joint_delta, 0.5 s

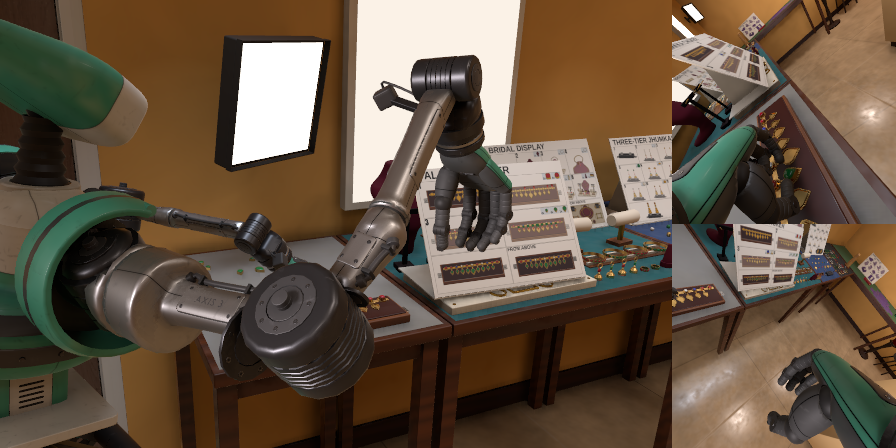R joints 126 85 -78 100 -88 102 -166, 419 -442 338, -19 0 -98, 98 0 -19, 36, tips 15 21 124, 21 72 125, 4 72 125, -12 73 122, -27 75 109. L joints 79 27 -84 102 38 -67 60, 539 -31 36, 7 -2 -100, -93 35 -7, 12, tips 18 -28 107, 18 -66 108, 6 -44 66, -10 -41 58, -22 -41 52. Torso joints 220. Base. Camera -219 -862 600, 67 67 -31, 71 -70 2

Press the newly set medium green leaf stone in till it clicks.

R500500500500500500500499t500500500i500501500l500500500 L501500501502501498500497t500497500i499502499m500500509r500501508l501502507 B500500500
